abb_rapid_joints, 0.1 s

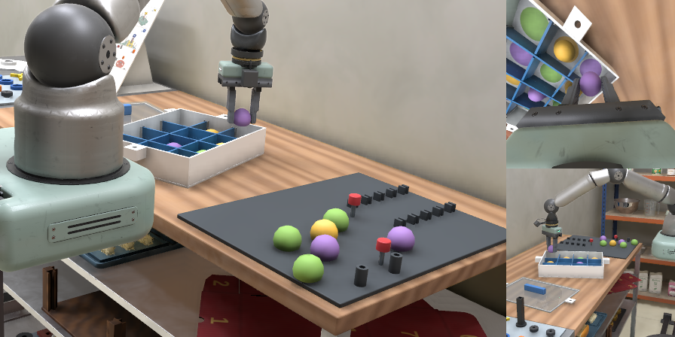R joints -32 61 -8 63 9 57 -41, 634 312 85, 0 0 -100, 90 -44 0, 39. Torso joints 588. Base. Camera -456 -892 499, 65 69 -31, 74 -66 8
MoveAbsJ [-31.8,60.6,-8.2,63.0,8.6,56.9,-41.0], vmax, fine, tool0;
g_MoveTo 39.3;
Set_torso [588.4];
Set_base [0.0,0.0,0.0];

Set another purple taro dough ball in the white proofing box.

MoveAbsJ [-31.8,60.8,-8.1,63.0,8.6,56.6,-41.0], vmax, fine, tool0;
g_MoveTo 38.2;
Set_base [0.0,0.1,0.0];
